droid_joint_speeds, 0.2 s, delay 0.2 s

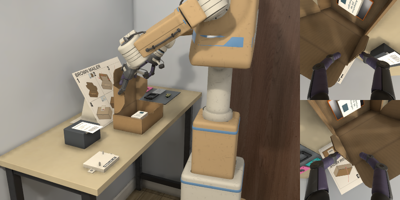R joints 40 43 -60 113 -57 -56 68, 432 -216 210, 56 13 -82, 44 79 43, 48, tips 0 -32 146, 0 33 147. L joints 55 5 -76 83 -52 -56 65, 457 -18 211, 51 -25 -82, -26 86 -43, 48, tips 0 32 146, 0 -32 147. Torso joints 747. Base. Camera -135 1331 666, 30 -89 -33, -95 -31 0

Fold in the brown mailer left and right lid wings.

[0.11, 0.16, 0.50, 0.09, -0.29, 1.00, 1.30, 0.64, 0.000, -0.006, 0.000, 0.000, 0.000, 0.000, -0.20, 0.56, 0.69, 0.59, -0.35, 0.53, 1.09, 0.62, 0.000, 0.010, 0.000, 0.000, 0.000, 0.000, 0.001, 0.000, 0.000, 0.00]
